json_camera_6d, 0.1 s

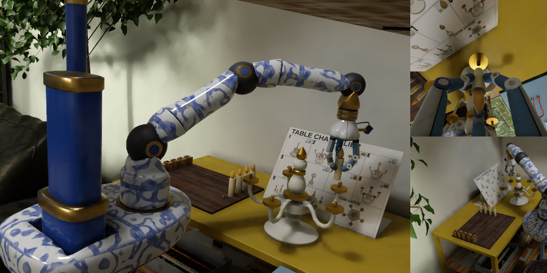R 416 91 1209, -7 97 25, -18 23 -96, 16, tips 0 -17 146, 15 8 146, -12 7 146. Base. Camera 582, 7 -97 -25
{"arm": {"position": [0.416, 0.091, 1.209], "rotation": [0.980, 0.114, -0.162, -0.185, 0.231, -0.955], "gripper": 0.016, "thumb": [0.000, -0.017, 0.146], "index": [0.015, 0.008, 0.146], "middle": [-0.012, 0.007, 0.146]}, "base": [0.000, 0.000, 0.000]}

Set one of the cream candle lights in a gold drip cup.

{"arm": {"position": [0.426, 0.096, 1.213], "rotation": [0.981, 0.107, -0.164, -0.184, 0.227, -0.956], "gripper": 0.001, "thumb": [0.000, -0.005, 0.140], "index": [0.000, 0.000, 0.138], "middle": [0.003, -0.002, 0.137]}, "base": [0.000, 0.000, 0.000]}
